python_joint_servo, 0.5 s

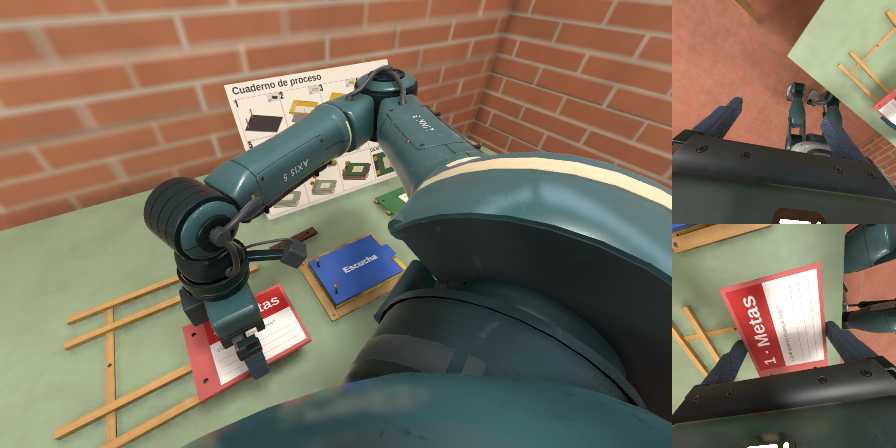R joints 90 48 -93 137 -93 88 21, 295 -147 83, 0 0 -100, -92 38 1, 109. L joints -9 121 42 119 -48 98 -133, 304 284 322, 0 0 -100, 0 -100 0, 110. Torso joints 352. Base. Head -54 43. Camera 78 -67 465, 43 -59 -68, -81 -59 0
right.servo_j([1.563, 0.842, -1.630, 2.394, -1.616, 1.529, 0.373])
right.gripper.move(0.109)
left.servo_j([-0.153, 2.109, 0.730, 2.083, -0.836, 1.717, -2.329])
left.gripper.move(0.110)
torso.move(0.352)
base.move(0.000, 0.000, 0.000)
head.move(-0.936, 0.750)

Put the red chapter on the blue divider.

right.servo_j([1.571, 0.857, -1.621, 2.399, -1.603, 1.537, 0.360])
right.gripper.move(0.104)
